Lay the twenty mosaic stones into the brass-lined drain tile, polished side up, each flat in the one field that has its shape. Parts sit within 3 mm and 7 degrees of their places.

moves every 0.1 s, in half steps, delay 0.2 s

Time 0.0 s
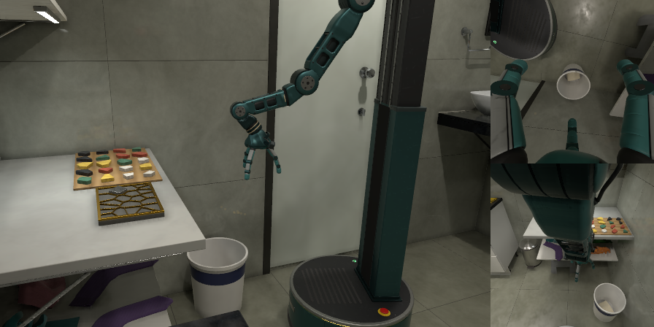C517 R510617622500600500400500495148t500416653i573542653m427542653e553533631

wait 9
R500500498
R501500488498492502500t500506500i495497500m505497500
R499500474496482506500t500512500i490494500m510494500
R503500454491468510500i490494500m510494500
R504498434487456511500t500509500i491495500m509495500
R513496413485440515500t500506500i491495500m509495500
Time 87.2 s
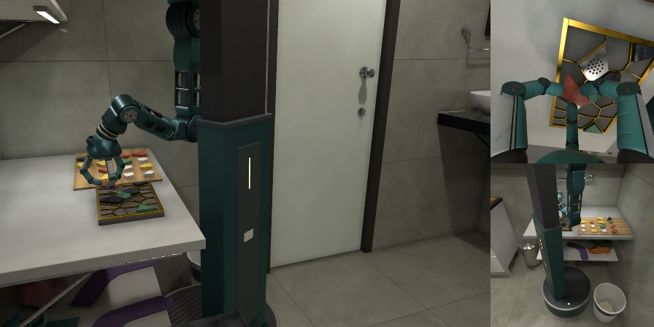C517 R397602532499600501600501509030t500477636i519511637m479512636e450568584

R508516460498492500500m508498496
R503516480i491495494m508498497
R502510494498498498500t500503498i492495495m506498497
Rt500502498i493496495m505499498
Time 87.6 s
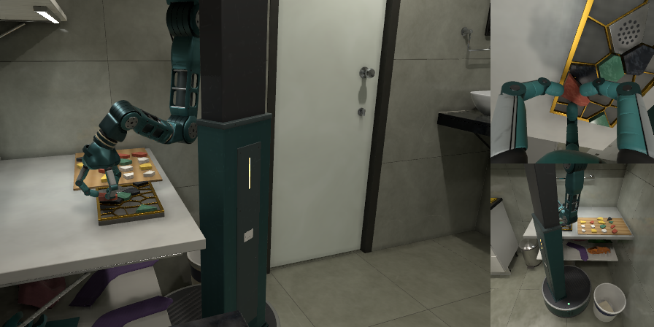C517 R400605518499600501598501521030t500477636i519511637m479512636e447568577

R500500500498500500500m505499498
Rm505499498
Rt500502499m505499498
R502502500504496500500m505499498
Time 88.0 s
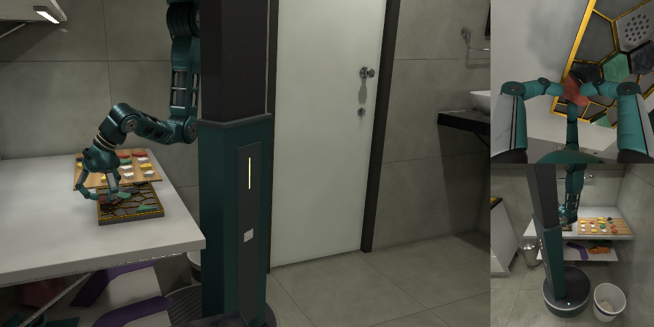C517 R400606517500600500598500521030t500477636i519511637m479512636e447568577

R506502500506490502500m505499498
R504504502506492502500m505499497
R500508502m506499497
R500512500m506499497
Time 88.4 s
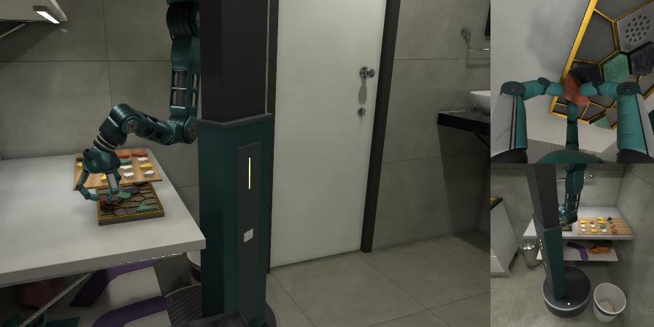C517 R400607517499600502597500525030t500477636i518511637m478512637e447568577

R502514500i493496495m506499497
R502510500m506499497
R500506500t500502499i494496496m505499498
R500504500t500501499i497498498m502500499
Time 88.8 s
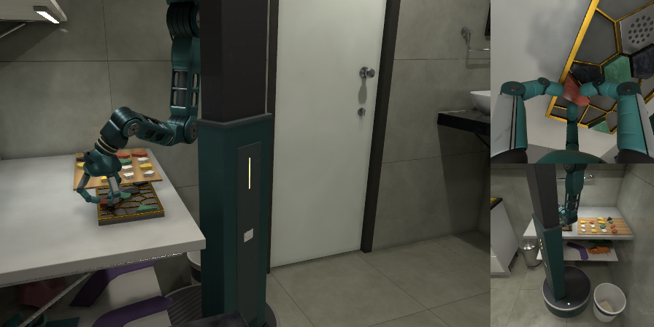C517 R401609518499600504597500526030t500477636i518511637m478512637e447568577

Rt500499500i501500500m499500500
R500500500
R500498500t500498500i502501500m498501500
R500496500t500497500i503502500m497502500
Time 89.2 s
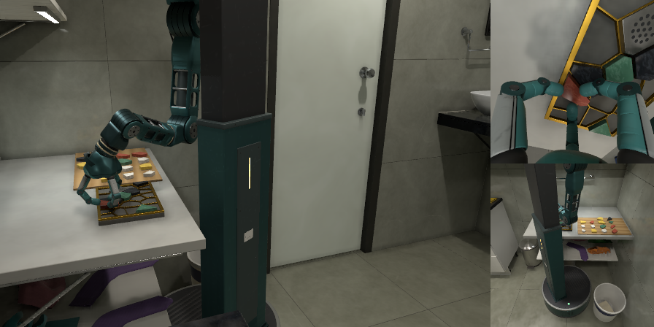C517 R401610518499600504597500526030t500476636i518511636m478513637e447568578

Ri505503500m498501500
hold
Rm501500500
hold
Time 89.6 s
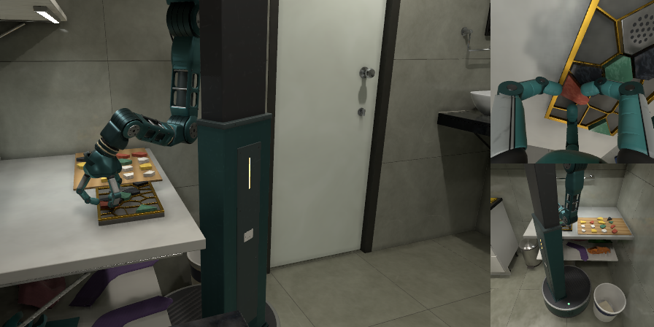C517 R401610518499600504597500526036t500474636i521512636m476514637e447568578

R500490500
R500480504
R493474524500512500500
R483476553500526500500
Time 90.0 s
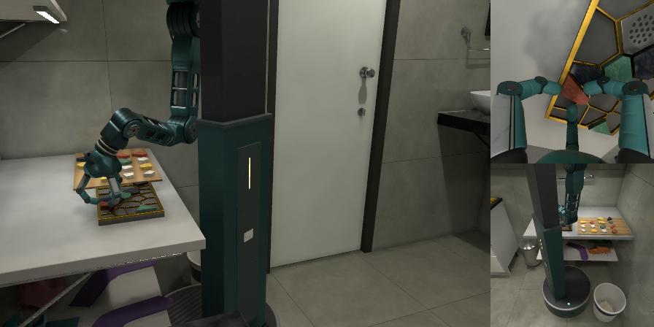C517 R401609518499600504597500526038t500473636i524514636m476514637e447568577

R472482581498538500500
R464490600498548502500
R462496612500554502500
R460500614500556502500
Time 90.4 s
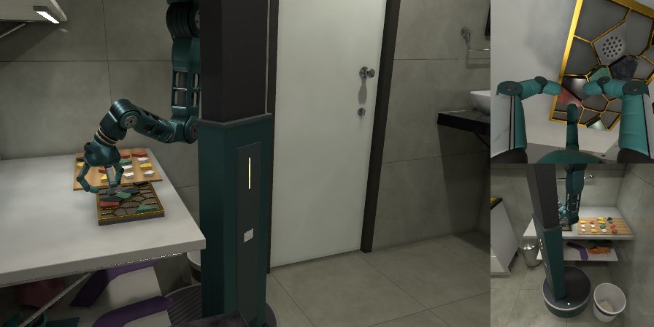C517 R397604528499600503600500509038t500473636i524514636m476514637e448568581

R460500614500556502500
R460500616500556500500
R460500616500556500500
R460500616500556502500
